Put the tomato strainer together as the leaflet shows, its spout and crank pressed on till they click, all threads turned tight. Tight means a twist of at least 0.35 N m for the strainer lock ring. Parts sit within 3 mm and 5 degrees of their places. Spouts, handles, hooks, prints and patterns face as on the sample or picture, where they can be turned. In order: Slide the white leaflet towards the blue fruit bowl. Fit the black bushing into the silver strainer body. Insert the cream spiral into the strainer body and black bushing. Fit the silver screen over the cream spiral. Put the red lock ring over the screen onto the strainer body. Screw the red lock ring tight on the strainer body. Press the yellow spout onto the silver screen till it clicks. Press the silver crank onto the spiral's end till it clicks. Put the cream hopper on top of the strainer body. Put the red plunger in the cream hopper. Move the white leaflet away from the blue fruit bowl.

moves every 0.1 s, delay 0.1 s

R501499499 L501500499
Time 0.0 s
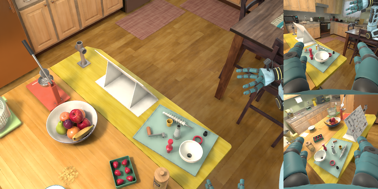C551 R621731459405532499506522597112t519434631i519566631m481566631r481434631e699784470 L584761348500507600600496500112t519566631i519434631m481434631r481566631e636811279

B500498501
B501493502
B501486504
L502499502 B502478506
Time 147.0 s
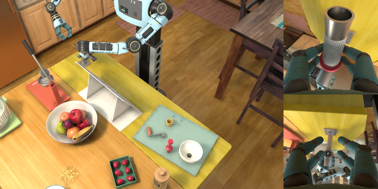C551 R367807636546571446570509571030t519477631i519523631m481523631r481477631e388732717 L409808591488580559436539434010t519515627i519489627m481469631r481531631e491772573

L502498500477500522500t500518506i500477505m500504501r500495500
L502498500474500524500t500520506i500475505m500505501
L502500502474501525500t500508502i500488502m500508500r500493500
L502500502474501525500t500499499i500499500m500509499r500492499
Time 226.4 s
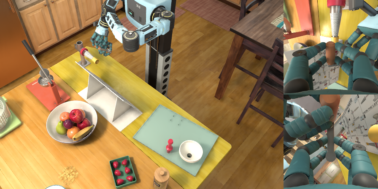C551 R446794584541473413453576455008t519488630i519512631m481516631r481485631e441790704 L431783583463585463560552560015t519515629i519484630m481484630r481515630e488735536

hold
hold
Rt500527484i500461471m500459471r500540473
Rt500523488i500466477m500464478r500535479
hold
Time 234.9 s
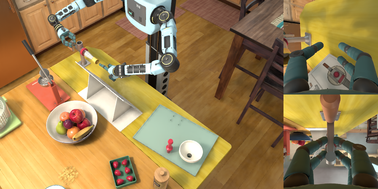C551 R379811621563545437571500571008t519488631i519512631m481515631r481484631e408765693 L449824562458570558559570459031t518524631i519477631m481414619r481524631e542756517

R504498498 Lm500495497
R506498496 Lm500496497
R507498495
R508499495
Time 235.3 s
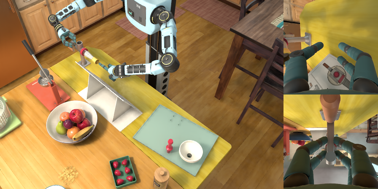C551 R380811620563545437571500571008t519488631i519512631m481515631r481484631e408765693 L449824562458570558559570459031t518524631i519477631m481409616r481524631e542756517

R507499495
R506499496
R505499497
R504499498
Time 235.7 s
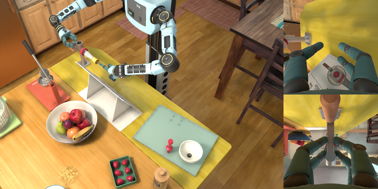C551 R382811618563545437571500571008t519488631i519512631m481515631r481484631e409765694 L449824562458570558559570459031t518524631i519477631m481408615r481524631e542756517

hold
R502499499
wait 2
R502499500
hold
L500499502
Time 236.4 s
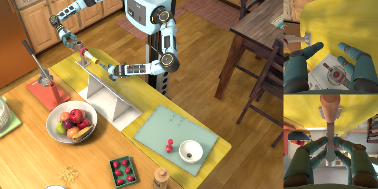C551 R382811617563545437571500571008t519488631i519512631m481515631r481484631e409765694 L449824562458570558559570459031t518524631i519477631m481408615r481524631e542756517

R502499500500499500500 L499499503
R502499499 L496500505
R503499498 L493500507
R504499498 L490500509500501500500
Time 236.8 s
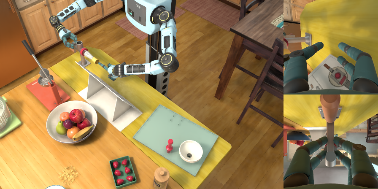C551 R383811617564545437570500571008t519488631i519512631m481515631r481484631e409765694 L449824563458570558559570459031t518524631i519477631m481408615r481524631e541756517

R505499498 L489499511
R505499498 L489499512
R504499498 L489499512
L490500511
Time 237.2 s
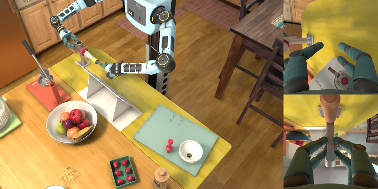C551 R384811616564545438570500571008t519488631i519512631m481515631r481484631e409766694 L444824567459570559559569459031t518524631i519477631m481408615r481524631e537757517

R503499499 L491500510
L493499508
L494499507
L495499506
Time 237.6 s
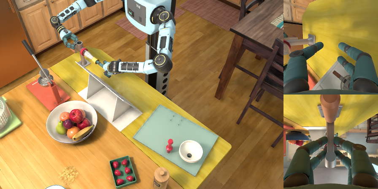C551 R384811615564545438570500572008t519488631i519512631m481515631r481484631e409766694 L441824570459570559559569459031t518524631i519477631m481408615r481524631e533758518

L496500506m500500501
L498500504
L499500502
hold
